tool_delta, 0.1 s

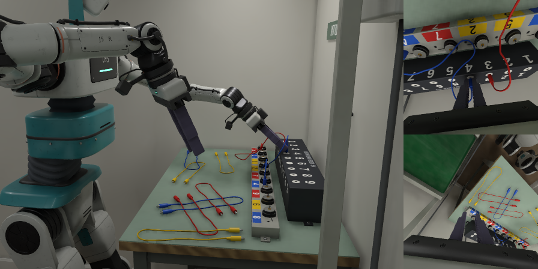R -15 219 824, 40 90 16, -37 0 93, 26. L 297 348 1315, 73 67 -9, 13 0 99, 11. Base. Camera 1251, 0 22 97, 100 -1 0

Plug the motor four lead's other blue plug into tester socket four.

R499500501500500500500 L522501513500500500489 B500500500
